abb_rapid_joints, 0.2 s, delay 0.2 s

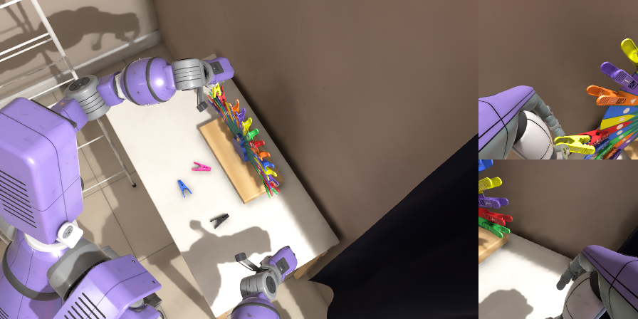R joints 55 89 -58 121 35 -35 83, 441 -345 105, 8 25 -96, 96 -28 0, 28, tips 15 17 124, 15 77 126, 7 44 74, -10 40 66. L joints 100 18 -53 81 31 -92 20, 662 94 286, 9 32 -94, -96 28 1, 1, tips 16 -35 123, 18 -57 124, 7 -45 62, -10 -43 55. Torso joints 401. Base. Camera 163 -423 1462, 29 24 -93, 68 -73 3
T_ROB_R: MoveAbsJ [55.1,89.1,-57.9,120.9,34.7,-34.9,82.7], vmax, fine, tool0;
T_ROB_R: g_MoveTo 27.9;
T_ROB_R: Set_thumb [15.3,17.5,124.4];
T_ROB_R: Set_index [14.8,76.7,125.8];
T_ROB_R: Set_middle [6.5,44.0,73.6];
T_ROB_R: Set_ring [-9.9,40.4,65.9];
T_ROB_L: MoveAbsJ [99.7,17.8,-53.2,81.3,30.9,-91.9,20.1], vmax, fine, tool0;
T_ROB_L: g_MoveTo 0.8;
T_ROB_L: Set_thumb [15.9,-35.5,122.7];
T_ROB_L: Set_index [18.2,-57.5,124.0];
T_ROB_L: Set_middle [6.9,-45.2,62.0];
T_ROB_L: Set_ring [-9.9,-43.5,55.3];
Set_torso [401.2];
Set_base [0.0,0.0,0.0];

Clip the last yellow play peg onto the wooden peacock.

T_ROB_R: MoveAbsJ [54.7,89.3,-58.2,120.5,34.0,-34.1,83.2], vmax, fine, tool0;
T_ROB_R: g_MoveTo 27.6;
T_ROB_R: Set_thumb [15.1,17.2,124.4];
T_ROB_R: Set_index [14.7,76.5,125.7];
T_ROB_R: Set_middle [5.8,44.1,73.3];
T_ROB_R: Set_ring [-9.9,40.5,66.0];
T_ROB_L: MoveAbsJ [100.2,16.3,-54.6,78.8,28.8,-90.4,19.6], vmax, fine, tool0;
T_ROB_L: g_MoveTo 0.0;
T_ROB_L: Set_thumb [19.1,-55.7,114.7];
T_ROB_L: Set_index [20.2,-36.3,114.3];
T_ROB_L: Set_middle [6.9,-44.7,62.4];
T_ROB_L: Set_ring [-9.9,-43.6,55.3];
Set_base [0.0,-0.2,0.0];
